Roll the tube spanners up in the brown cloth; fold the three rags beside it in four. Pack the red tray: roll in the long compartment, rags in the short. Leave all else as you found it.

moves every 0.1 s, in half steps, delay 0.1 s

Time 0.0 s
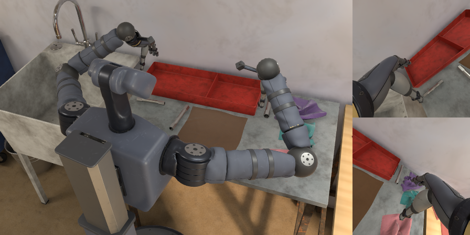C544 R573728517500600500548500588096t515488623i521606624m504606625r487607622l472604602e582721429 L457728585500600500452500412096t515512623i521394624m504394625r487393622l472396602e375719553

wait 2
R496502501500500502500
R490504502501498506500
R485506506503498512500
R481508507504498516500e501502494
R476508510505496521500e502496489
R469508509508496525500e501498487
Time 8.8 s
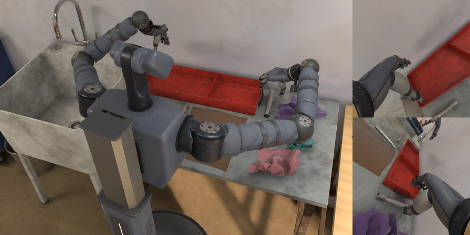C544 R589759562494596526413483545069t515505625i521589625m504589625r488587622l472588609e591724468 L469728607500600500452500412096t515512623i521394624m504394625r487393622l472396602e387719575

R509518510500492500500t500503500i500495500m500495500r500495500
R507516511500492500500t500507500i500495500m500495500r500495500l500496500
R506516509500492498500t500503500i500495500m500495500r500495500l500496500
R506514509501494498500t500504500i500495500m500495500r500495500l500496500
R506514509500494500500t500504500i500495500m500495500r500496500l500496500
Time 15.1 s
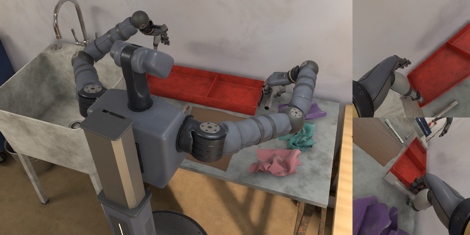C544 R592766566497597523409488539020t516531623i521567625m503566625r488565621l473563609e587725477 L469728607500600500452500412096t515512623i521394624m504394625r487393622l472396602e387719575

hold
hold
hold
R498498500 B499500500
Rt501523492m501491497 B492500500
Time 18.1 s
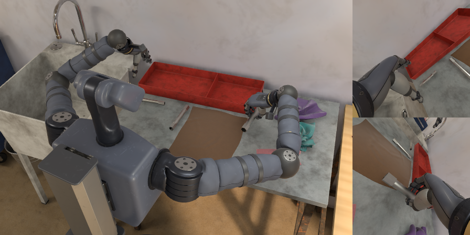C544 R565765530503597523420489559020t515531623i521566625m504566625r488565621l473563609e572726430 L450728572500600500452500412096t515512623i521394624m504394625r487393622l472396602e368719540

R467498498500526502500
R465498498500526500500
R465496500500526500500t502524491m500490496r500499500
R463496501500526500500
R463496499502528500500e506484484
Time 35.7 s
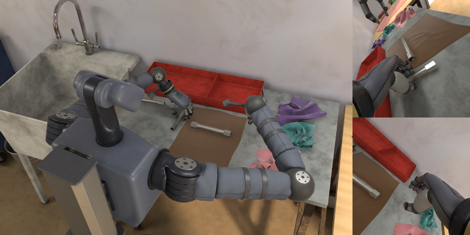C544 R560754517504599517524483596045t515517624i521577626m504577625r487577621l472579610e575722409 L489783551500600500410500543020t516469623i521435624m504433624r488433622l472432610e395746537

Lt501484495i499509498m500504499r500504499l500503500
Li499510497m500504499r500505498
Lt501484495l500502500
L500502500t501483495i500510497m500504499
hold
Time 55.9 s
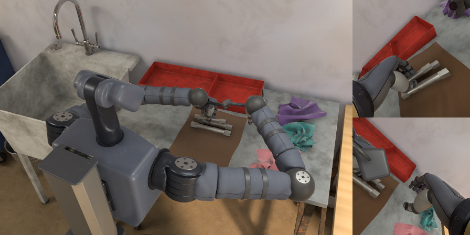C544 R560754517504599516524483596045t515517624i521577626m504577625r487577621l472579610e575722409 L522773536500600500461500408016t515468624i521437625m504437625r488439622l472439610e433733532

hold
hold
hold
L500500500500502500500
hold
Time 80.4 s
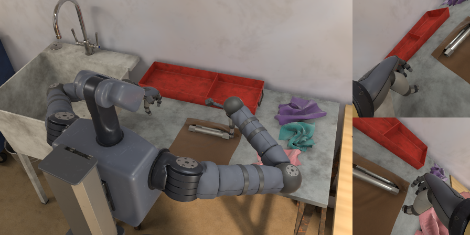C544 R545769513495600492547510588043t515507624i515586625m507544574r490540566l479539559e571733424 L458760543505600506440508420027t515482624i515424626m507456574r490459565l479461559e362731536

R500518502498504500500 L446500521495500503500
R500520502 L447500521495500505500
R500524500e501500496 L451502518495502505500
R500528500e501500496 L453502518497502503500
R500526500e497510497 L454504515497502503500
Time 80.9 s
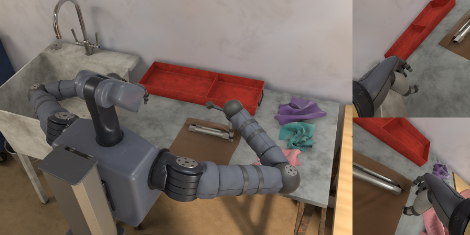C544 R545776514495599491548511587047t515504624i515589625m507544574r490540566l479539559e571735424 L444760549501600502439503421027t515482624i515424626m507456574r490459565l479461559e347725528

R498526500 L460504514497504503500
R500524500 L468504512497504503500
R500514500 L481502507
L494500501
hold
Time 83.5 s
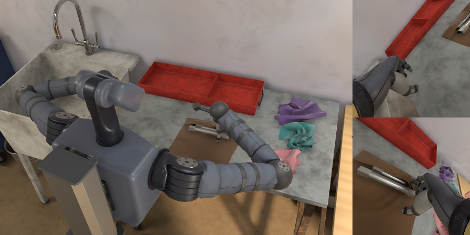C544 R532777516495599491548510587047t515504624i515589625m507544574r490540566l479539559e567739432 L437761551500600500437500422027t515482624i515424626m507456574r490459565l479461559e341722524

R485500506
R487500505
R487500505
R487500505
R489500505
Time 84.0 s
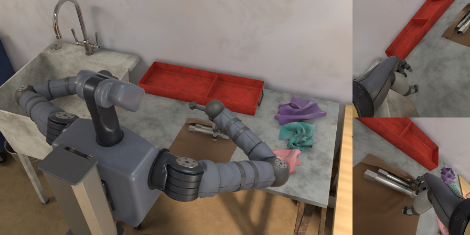C544 R528777518495599491548510587047t515504624i515589625m507544574r490540566l479539559e566740435 L437761551500600500437500422027t515482624i515424626m507456574r490459565l479461559e341722524

R489500505
R489500505e498496511
R491500504
hold
hold
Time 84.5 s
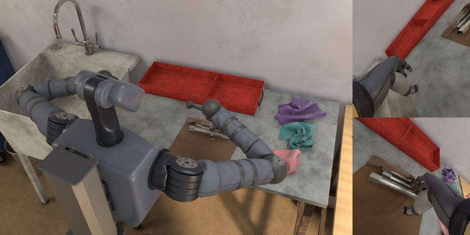C544 R526777519495599491548510587047t515504624i515589625m507544574r490540566l479539559e565740438 L436761551500600500437500422027t515482624i515424626m507456574r490459565l479461559e341722524

hold
hold
hold
R505500497
R511500493
R513500493
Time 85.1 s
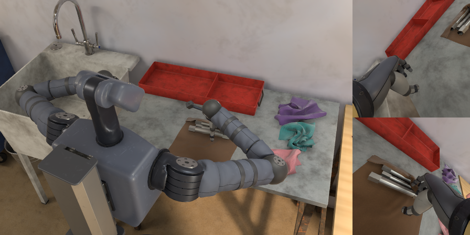C544 R527777519495599491548510587047t515504624i515589625m507544574r490540566l479539559e566740436 L436761551500600500437500422027t515482624i515424626m507456574r490459565l479461559e341722524

R515500494
R519500493
R518500491
R518500491
R520502491
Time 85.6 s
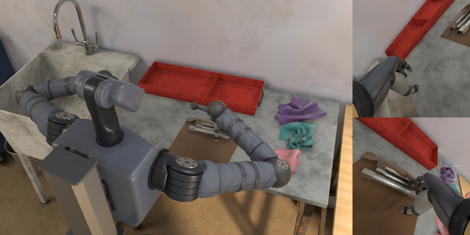C544 R531777517495599491548510587047t515504624i515589625m507544574r490540566l479539559e567739433 L437761551500600500437500422027t515482624i515424626m507456574r490459565l479461559e341722524

R520502491
R520502491
R518504491
R519506493
R519506495
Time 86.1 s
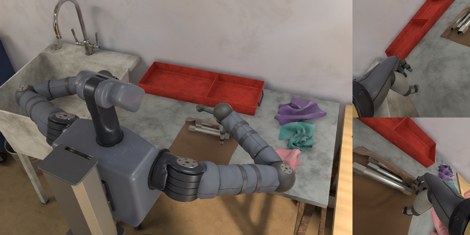C544 R537778514495599491548510587047t515504624i515589625m507544574r490540566l479539559e569738428 L437761551500600500437500422027t515482624i515424626m507456574r490459565l479461559e341722524

R519506495498500500500
R517506496498494500500
R516506498498490500500
R515506501497488503500
R513504501497488503500
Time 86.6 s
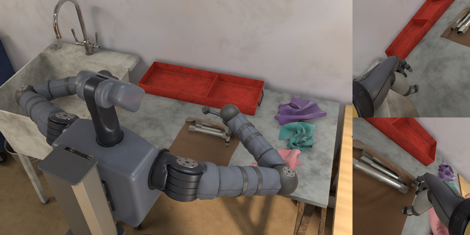C544 R542780513495599489543512589047t515504624i515589625m507544574r490540566l479539559e570737425 L437761551500600500437500422027t515482624i515424626m507456574r490459565l479461559e341722524

R508502500498492500500
hold
hold
hold
L518500498t500501500i500499500
R500498498 L536500495498500500500t500502500i500498500
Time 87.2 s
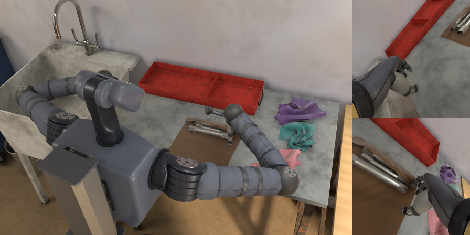C544 R543780513495599487538514591047t515504624i515589625m507544574r490540566l479539559e570737424 L438761551500600500437500422028t515483624i515424626m507456574r490459565l479461559e342723525

L546500495497500503500
R501498498 L550502494497498503500t500502500i500498500
L554502493e562512534
R500498498 L558504492499498502500t500502500i500498500
R500498498498500500500 L560504494497498503500
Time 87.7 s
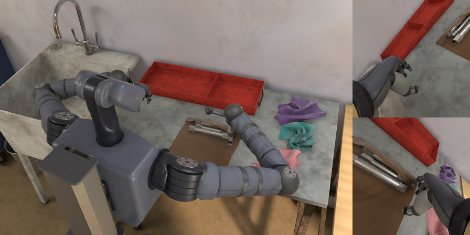C544 R543780513495599487539514591047t515504624i515589625m507544574r490540566l479539559e570737423 L452762549497600497438496421031t515485624i515421625m507456574r490459565l479461559e358728534

R501500496 L560504492t500502500i500498500
R501498496 L562504491496498501500t500502500
L562506491497498503500t500502500i500498500
R500498498 L562508491497498503500t500502500
R499500496 L560510492t500502500i500498500
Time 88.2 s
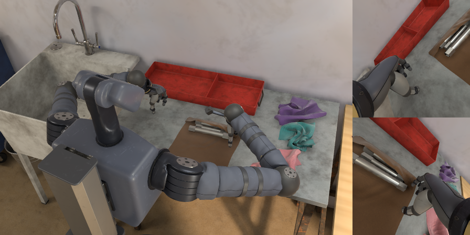C544 R543779512494599487539515591047t515504624i515589625m507544574r490540566l479539559e571736423 L469764547495600493440491420035t515488625i515419625m507456574r490459565l479461559e378732540

R499500496 L558514492499498502500
R499500496 L556518493497498503500
R501500496 L554522493496498501500t500501500i500499500e556506503
R501500496 L551526492498498500500t500501500i500499500
R499500496 L547528491498498500500i500499500
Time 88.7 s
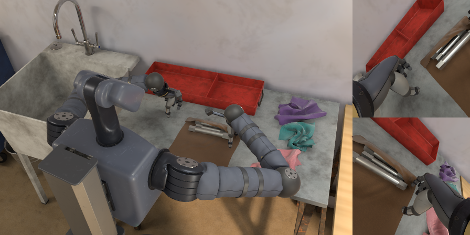C544 R543779511494599487539515591047t515504624i515589625m507544574r490540566l479539559e571736422 L484769544493599490442488420038t515489625i515417625m507456574r490459565l479461559e395735541

R499500496 L541528492498498500500t500501500i500499500
L538526495498498500500
R500500498 L532522494498498500500t500501500
R500500498 L518514498
hold
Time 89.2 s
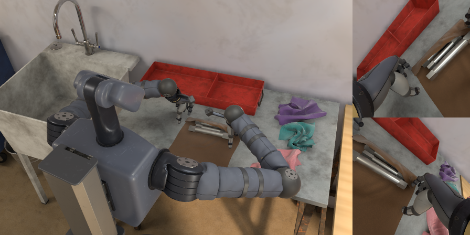C544 R543780510494599487539515591047t515504624i515589625m507544574r490540566l479539559e571736421 L494775542492599488443486419039t515490625i515416625m507456574r490459565l479461559e403737540

hold
hold
hold
L500504500
R500502500 L498510500
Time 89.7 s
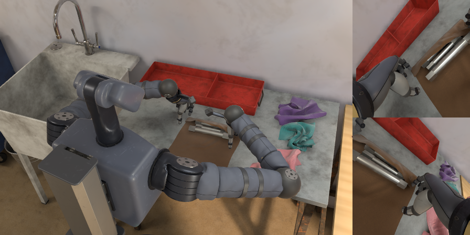C544 R543780510494599487539515591047t515504624i515589625m507544574r490540566l479539559e571736421 L494776543493599488443486419039t515490625i515416625m507456574r490459565l479461559e404738540

R500504500 L498514500
R498506500 L499516502500498502500
R498506500502500500500 L500516502
R500506500 L500516502
L500514500
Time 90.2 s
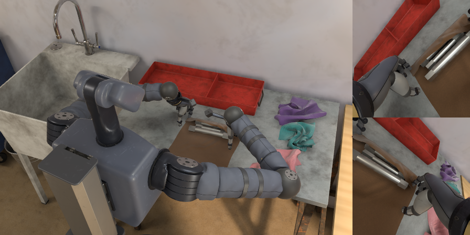C544 R543781510495599487539514591047t515504624i515589625m507544574r490540566l479539559e571737421 L493780543492599488444486418039t515490625i515416625m507456574r490459565l479461559e404740539

R500502500 L498512500
R500502500
hold
hold
R501500506 L501502506i500499500
R505500511 L502502510
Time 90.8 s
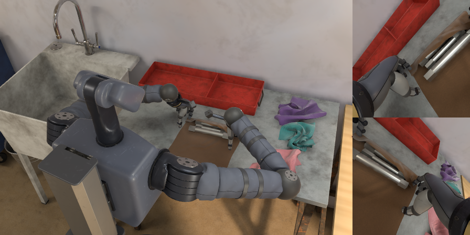C544 R543781511495599487539514591047t515504624i515589625m507544574r490540566l479539559e571737421 L493782544492599489444486418039t515491625i515417625m507456574r490459565l479461559e403741539

R506500515 L505502513
R506500517500498500500 L505502513
R507500519 L506502515
R509500520e499494515 L506502517i499498500
R509500520 L508502517i499497500
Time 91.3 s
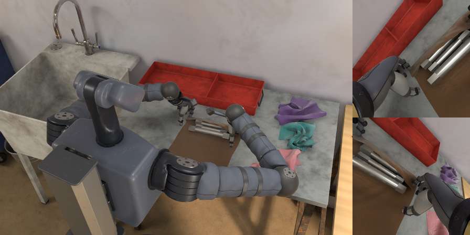C544 R545782515495599487538514592047t515504624i515589625m507544574r490540566l479539559e570737425 L495782548492599489444486418039t515491625i515417625m507456574r490459565l479461559e404740539

R509500520 L508502517
R509502520 L506500515e503488503
R507500521 L506500515i500498500e503488503
R507500519 L506502515e502498500
R508502517 L505502513500502500500i501500500
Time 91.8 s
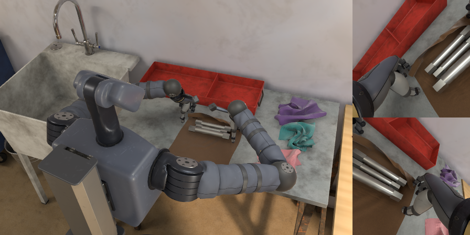C544 R547781521495599487538514592047t515504624i515589625m507544574r490540566l479539559e569737428 L497782551492599488444486418040t515491625i514415625m507456574r490459565l479461559e406738539

R508502515 L505502513
R505500513 L505502511
hold
hold
Li500499500
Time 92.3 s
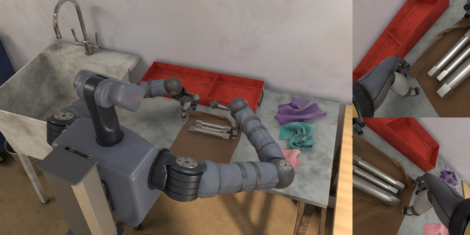C544 R549782524495599487538514592047t515504624i515589625m507544574r490540566l479539559e568737431 L498782554492599489443486419040t515491625i515416625m507456574r490459565l479461559e407738539

Ri500501500
R502502501t500505500i500497500 L500502500500500500500
R504504509502502500500t500506500i500496500
R506504515504502499500t500510500i500492500
R506506517504502499500t500512500i500488500
R506506517503504497500t500503500i500497500
R505504513503506497500t501513498i501487498m500500498r500500498l500501499
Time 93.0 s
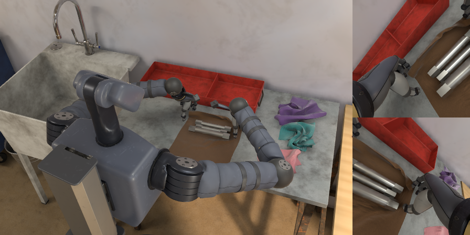C544 R550782527495599490539511591029t515516624i515577625m507544574r490540566l479539559e568738432 L498782554492599489443486419040t515491625i515416625m507456574r490459565l479461559e407738539

R503504512504508499500t501520496i502482496m500500497r500500497l501500497
R502504510504508499500t502529493i503474493m500500497r500500497l501501497 Li499499500
R502502508502510500500t502524493i503478493m500500497r500500497
R501502506502510500500t499492504i498507504m500500503r500500503l500500503
R501500506501508498500t499489504i498510504
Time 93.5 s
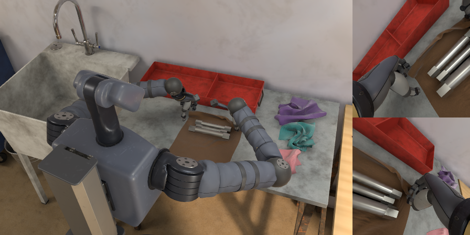C544 R551783530496600493547508588000t517540619i518554620m507544570r490540562l479540556e567739434 L498782554492599489443486419040t515491625i515416625m507456574r490459565l479461559e407738539

R501500504501508498500t500504500i500496500m500500501r500501501l500500501 Li500499500
R500500502502508500500t503524490i504477490m500500497r500500497l500500497
R498502500500508500500t503528488i505473488r500500497l501500497
R498500500500508500500t499494503i498509503m499500502r500500502l500500502
Rt500504500i500499500m500500502r500500501l500500501
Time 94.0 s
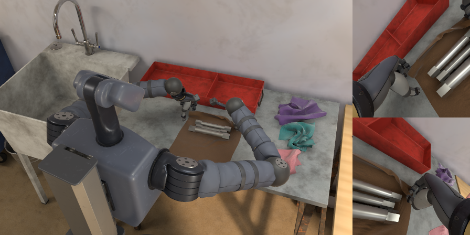C544 R551783530497600495554506584000t516539621i517553622m507543570r490540563l479539557e566739435 L498782554492599489443486419040t515491625i515416625m507456574r490459565l479461559e407738539

Rt501514496i502489496m500500498r500501498l500501499
Rt501514495i502487495m500500497r500500497 L500500500
Rm500500497r500500497l501501498 Li500499500
Rt501510496i502491497m500500497r500500497l500501498 Li501499501
Rt502518493i503484493m500500497l500500498
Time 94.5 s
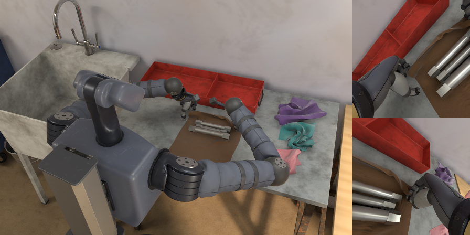C544 R551783530496600495555506584000t516540622i517554623m506544570r490540562l479540556e566739435 L498782554492599489443486419040t515491625i515416625m507456574r490459565l479461559e407738539

Rt503525488i505477488m500500497r500500497l500500498 Li501499500
Rt503527487i505476487m500500497r500501497l500501498
Ri505475487m500500497l500501498
Rl500501498 Li500499500
Rt503527486m500501498r499501499
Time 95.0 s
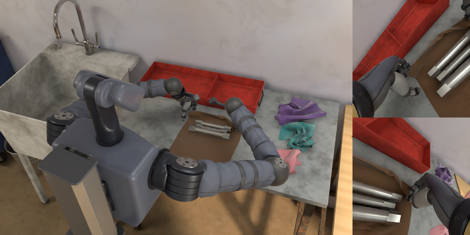C544 R551783530496600495555506584000t516541623i517553623m507544565r490541557l478541553e566739435 L498782554492599489443486419040t515491625i516415625m507456574r490459565l479461559e407738539

Rt503528486i505474486
Rr499501499l500500499
Rt503529486r500501499 Li499500500
R500498502500498500500 L500502502
R500494502502496500500t503529485i505474485 L501502506502500500500
R501490504503494497500t503529485i505473485 L502502510503500497500
R501488504503492497500 L503502514
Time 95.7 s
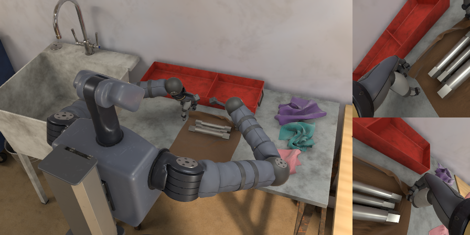C544 R551782531498600496552505585000t516541623i517553624m507545563r490543556l478542551e566739435 L498782555493599490443488419040t515491625i515416626m507456574r490459565l479461559e407738539

R501488504503492497500 L505502513501500498500
R501488506504492499500 L505502513503500497500
R501488506504492499500t503530485 L505502511
R501488504503494497500 L502502510502500500500
R500492502503496497500 L502502508
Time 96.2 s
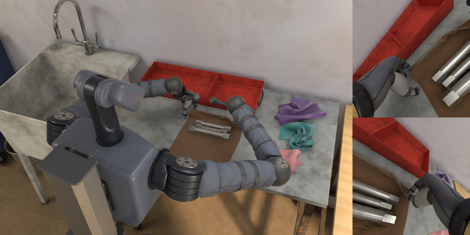C544 R552779532499600499546501589000t514543622i517552624m507545563r490543556l478542551e567738434 L499782558495600492443491419040t515491625i515416626m507456574r490459565l479461559e407738539

R500498502502498500500i505473485
Li501499500
R500500500 Li501499499
hold
R502500501 L500498500502504500500t500498500i500502500
R505498505502498500500 L502492500504510499500t500493500i500508501m500500499r500500499l500500499
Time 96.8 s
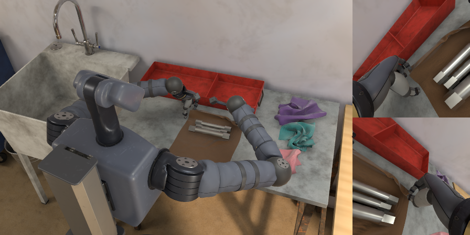C544 R552778532500600500545500589000t514543623i517552624m507545563r490543556l478542551e567738434 L500782559495600493442492419040t515490625i515416625m507456574r490459565l479461559e407738539

R506496507504496499500 L502486500504516499500t500499500i499503501m500500501r500501501l500501500
R506496507503496497500 L501482498504520501500t500494500i500507500m500500499r500501500l500500499
R506498509503496497500i505473484 L501480498504522501500t500499500i500499500m500500501r500500501l500500501
R507498511504494499500 L502482500504522501500t500499500
R506498509504494499500 L502484500506524501500t500499500i500499500
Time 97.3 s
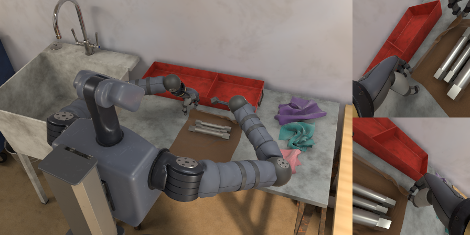C544 R553778535502600503542497591000t514543623i517552624m507545563r490543556l478542551e567738434 L500778559494600498429494429031t515485625i515422626m507456574r490460566l478461559e405737540

R506498509504496499500 L502486500506526501500t500499500i500501500
R506498509504498499500 L504488499506526501500t500498500i500503500
R506500507504498499500 L504492499507528502500t501491499i501509499m500500498r500500498l501500498
R506500507503498497500 L504496499507528502500t500497500i500503500m499500500r500500499l501500500
R506500507503498497500 L504498501506528501500t501491499i501508499m500500498r500500499l500500499
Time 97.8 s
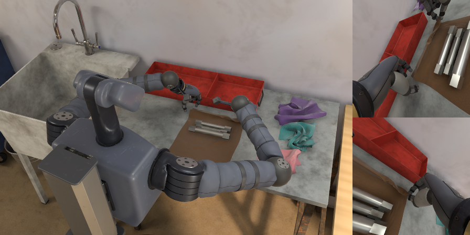C544 R556777537503600507539493592000t514543623i517552624m507545563r490543556l478542551e567738434 L501775559493599507412497452023t515479624i516427625m506456573r490460565l479461559e403734541

R504500507504498499500 L504498501506530501500t500502500i500498500m500500501r500500501l500500501e493488504
R504500507502498500500 L504498501506530501500
R503500505502498500500 L504498501506530501500t499503500i499497500
R503502505504498499500 L504500501508530500500
R505502505 L506498501508530500500t500498500i500501500
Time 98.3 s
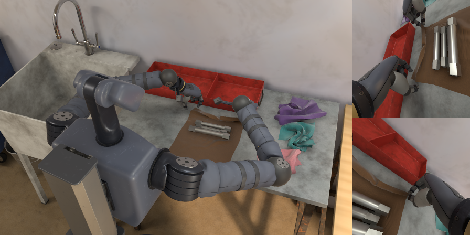C544 R557777539504599510537490593000t514543622i517552624m507545563r490543556l478542551e567738434 L503775560495599516402499479024t515480624i515426625m506456574r490460566l479461560e402732542

R503500505502500500500 L506498501508530500500t501492499i501507499m500500498r500500499l500500498
R503500505502498500500 L507500502508528500500t500498500i500501500m499500500r500501500l500500499
R503502505502498500500 L507500502508528498500t500492499i500507499m500500499r500500499l500500499
R503504503502500500500 L507500502508528498500t499501501i499498501m500500501r500500501l500500501
R501504504502500500500 L507500502508526498500t500496500i500504500m500500499r500499499l501500500
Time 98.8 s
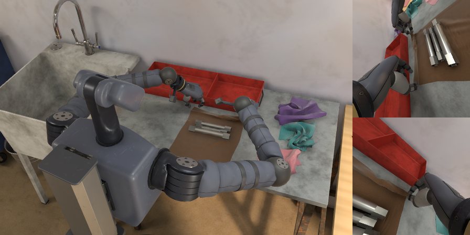C544 R558778541504599511536488593000t513543622i517552624m507545563r490543556l478542551e567738434 L505774560501597524400500504015t515474624i516431624m506456573r490460565l479461559e402732542

L507500502506526499500t500501500i500499500m500500501r500500501l500500501
R500502502501500498500 L507500504506524499500t500503500i499500500
R502502501 L507500502508524498500t500503500i500499500
R500504502502498500500 L507500502508522498500
L507498502506520499500t500498500i500501500
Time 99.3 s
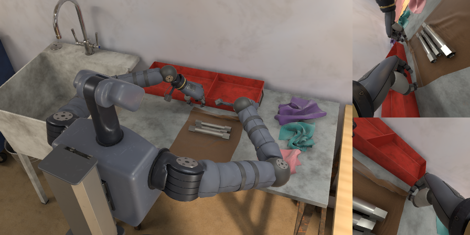C544 R558779542505599513535486593000t513543622i517552624m507545563r490543556l478542551e566739434 L507775562509595529404500527018t515476624i515430625m506457574r490460566l478461560e403732542

R500502500 L507500502505518497500t500493499i500506499m500500499r500500498l501500499
L504500501503514497500t500499500i500501500m500500501r500500499l501500500
L500500500502506500500t501494499i501505499m500500499r500500499l500500499
R500500500 Lt500504501i500498501m500500501r500500501l500500501
Li499498501
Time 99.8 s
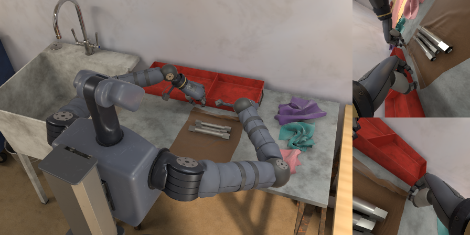C544 R558779542505599513535486593000t513543622i517552624m507545563r490543556l478542551e566739434 L508775562514594531408500539011t515471623i516434625m506457574r490460565l479461559e404733541

hold
L501502504500504500500i500498500
L502508510500510500500t500501500i500499500
L503514514500514500500t500502500i500498500
L503518514500516500500
